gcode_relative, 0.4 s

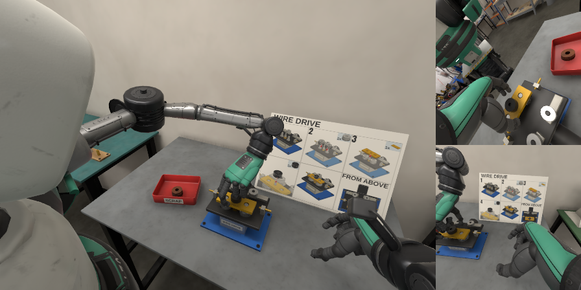R 449 -154 182, -6 55 -83, 99 14 2, 43, tips 15 7 124, 15 86 126, 6 44 74, -10 41 66, -21 39 60. L 447 85 135, 0 -3 -100, 99 -15 0, 62, tips 15 -8 124, 24 -85 126, 6 -85 125, -10 -40 65, -21 -39 59. Base. Camera 119 -194 569, 58 62 -52, 73 -69 -2

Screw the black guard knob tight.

T1 G91 G1 X0.0 Y0.0 Z0.0 A0.0 B0.0 C0.0 S42.5
T2 G91 G1 X-0.5 Y0.0 Z15.9 A0.0 B0.0 C0.0 S62.5
